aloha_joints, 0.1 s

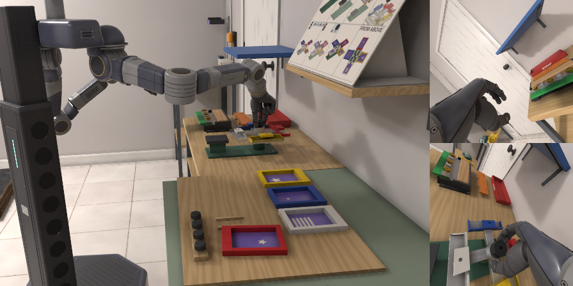R joints 81 82 -86 71 98 -58 -29, 515 -496 113, 0 0 -100, 97 25 0, 46, tips 15 16 124, 24 77 125, 6 77 125, -10 41 65, -22 40 59. L joints 44 20 -57 114 12 -48 1, 561 117 162, 63 -11 -77, -72 30 -63, 27, tips 15 -26 124, 24 -68 125, 6 -68 125, -10 -40 66, -22 -39 60. Torso joints 535. Base. Camera -716 -1370 517, 71 63 -31, 66 -75 -2
[0.776, 0.348, -0.993, 1.992, 0.210, -0.831, 0.015, 0.28, 0.015, -0.026, 0.124, 0.024, -0.068, 0.125, 0.006, -0.068, 0.125, -0.010, -0.040, 0.066, -0.022, -0.039, 0.060, 1.409, 1.423, -1.493, 1.245, 1.702, -1.011, -0.502, 0.48, 0.015, 0.016, 0.124, 0.024, 0.077, 0.125, 0.006, 0.077, 0.125, -0.010, 0.041, 0.065, -0.022, 0.040, 0.059, 0.535, 0.000, 0.000, 0.000]

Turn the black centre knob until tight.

[0.776, 0.349, -0.992, 1.991, 0.210, -0.831, 0.015, 0.28, 0.015, -0.026, 0.124, 0.024, -0.068, 0.125, 0.006, -0.068, 0.125, -0.010, -0.040, 0.066, -0.021, -0.039, 0.060, 1.295, 1.392, -1.384, 1.000, 1.861, -1.261, -1.028, 0.39, 0.015, 0.021, 0.124, 0.024, 0.073, 0.125, 0.006, 0.072, 0.125, -0.010, 0.040, 0.066, -0.021, 0.039, 0.060, 0.535, 0.000, 0.000, 0.000]
